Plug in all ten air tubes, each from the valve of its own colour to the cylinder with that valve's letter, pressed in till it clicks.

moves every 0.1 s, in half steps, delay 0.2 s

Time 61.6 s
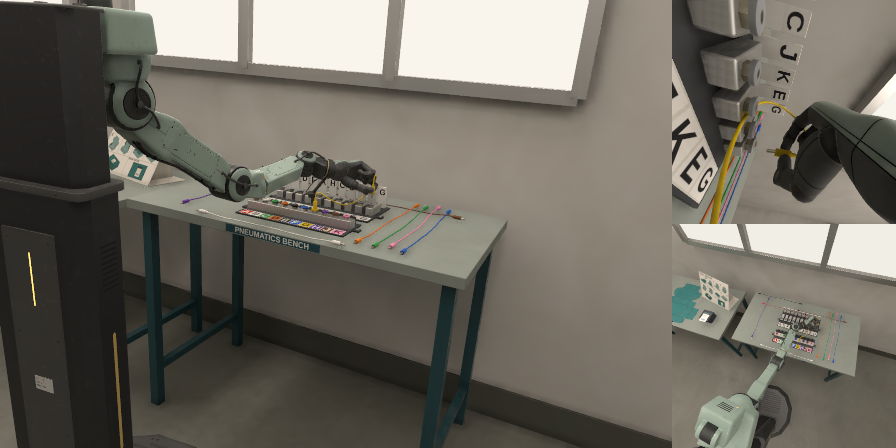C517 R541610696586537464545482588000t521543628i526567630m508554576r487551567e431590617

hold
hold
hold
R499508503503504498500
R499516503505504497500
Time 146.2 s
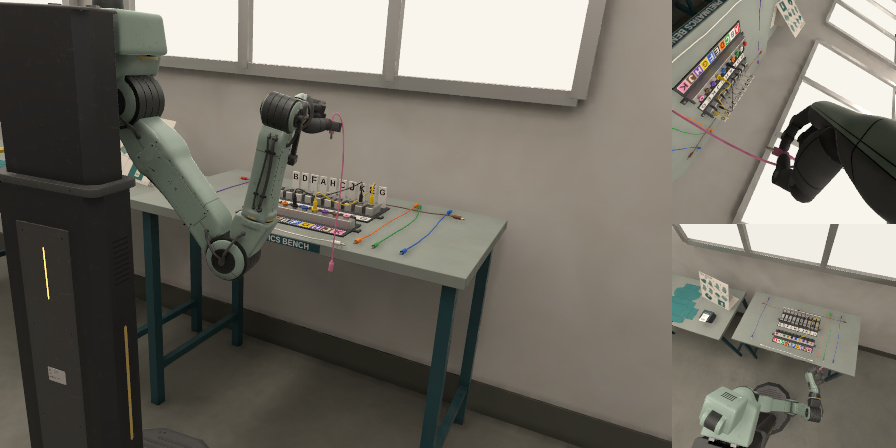C517 R501548586577516562439492579000t523543628i526566630m508554576r487552567e444615537

R505544518
R508528540498506501500t502515493i503486491
R510522554498518504500t502514493
R510524561496524505500
R511526570496526505500t502516492i503484490
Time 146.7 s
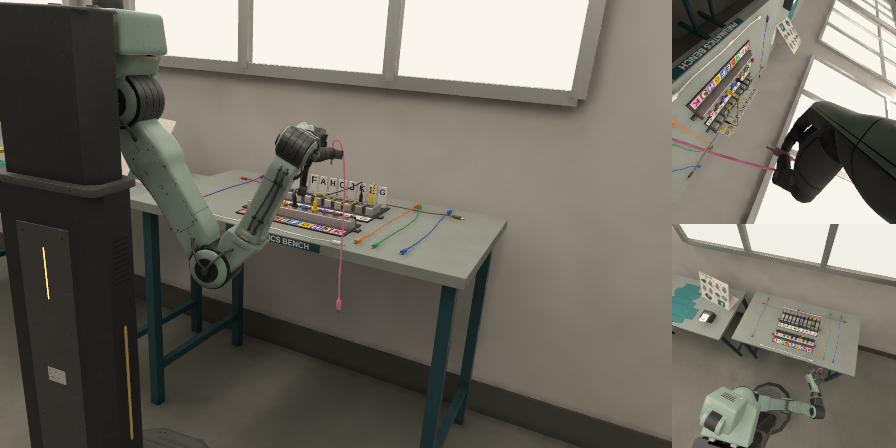C517 R503560594576518562438491578000t523543628i525566631m508554576r487552567e436620544

R515530579498528504500
R517534585498528504500
R515536586498526504500
R515534586497526502500
R515534586498524501500
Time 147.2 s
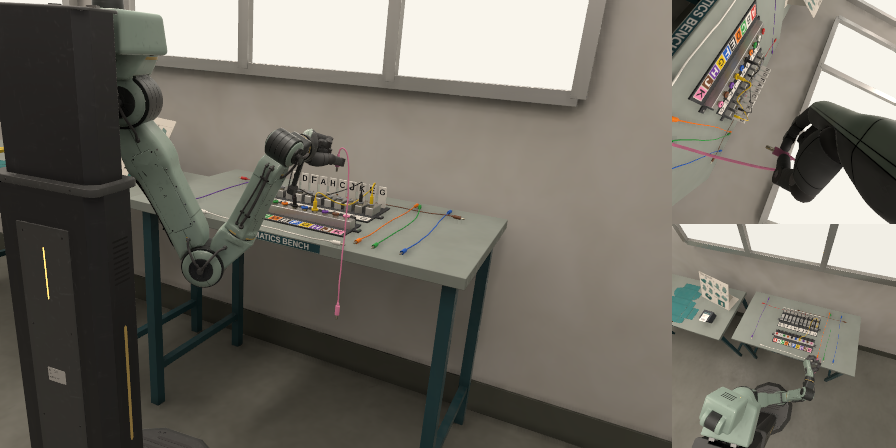C517 R508569612587523543458491590000t523543628i527566631m508554576r487552567e426626559

R516538588499522503500
R516542591498524501500
R517544592498526501500
R517548590498526501500
R516554584497526499500
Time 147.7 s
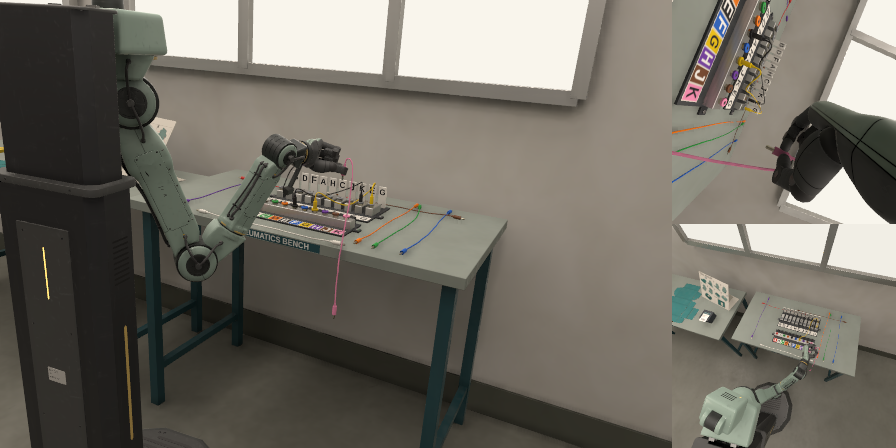C517 R513580636594527521480493598000t523543628i527566631m508554576r487552567e417628571

R514558575496526498500
R511562563498526497500
R507564549499526496500
R504560531499524496500
R501550516499518496500
